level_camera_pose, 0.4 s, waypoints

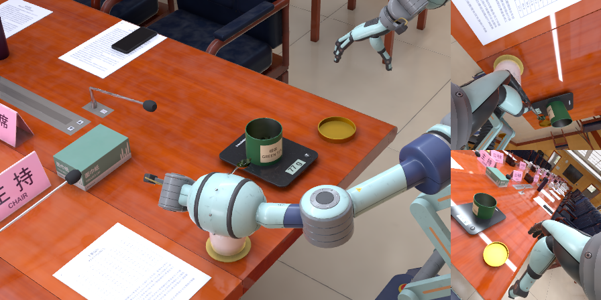R 309 1075 1661, 1 100 0, -92 1 40, 96, tips 15 -21 117, 21 115 119, 4 116 120, -13 115 117. L -67 1141 1272, 45 14 88, -7 -98 19, 0, tips 16 -40 124, 17 -52 125, 7 -45 63, -10 -44 56. Camera 2041, -3 63 78, 100 5 0
R577769665501600500408501540096t500500500i500500500m500500500r500500500 L483785568545514588493402519000t500500500i500500500m500500500r500500500

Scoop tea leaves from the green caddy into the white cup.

Rt500499500r500499501 L480785547538515591491402520000t503482493i504519491
